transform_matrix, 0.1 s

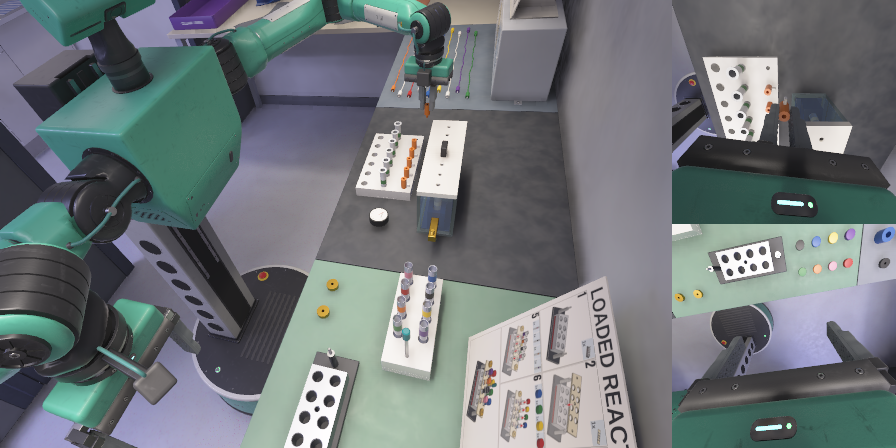R 381 -479 321, 0 0 -100, 0 -100 0, 110. L 572 382 169, 0 0 -100, 98 -18 0, 14. Base. Camera 680 -546 748, -30 61 -74, 95 28 -15
right matrix: 1.000 0.000 -0.002 0.381 0.000 -1.000 0.002 -0.479 -0.002 -0.002 -1.000 0.321; gripper: 0.110
left matrix: 0.180 0.984 0.001 0.572 0.984 -0.180 0.001 0.382 0.001 0.001 -1.000 0.169; gripper: 0.014
base: 0.000 0.000 0.000

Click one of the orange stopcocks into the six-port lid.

right matrix: 1.000 0.000 -0.002 0.381 0.000 -1.000 0.003 -0.479 -0.002 -0.003 -1.000 0.321
left matrix: -0.098 0.995 0.000 0.579 0.995 0.098 0.002 0.375 0.002 0.000 -1.000 0.177; gripper: 0.000
